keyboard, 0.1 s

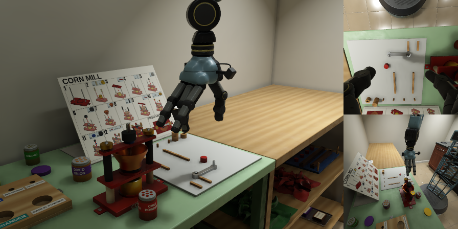R 83 256 828, 2 100 1, -76 2 -65, 108, tips 0 -67 176, 30 124 157, 0 64 178, -30 124 157. Camera 431, 0 28 96, 100 1 0

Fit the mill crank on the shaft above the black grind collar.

> d2 f20 w2 q1 x1
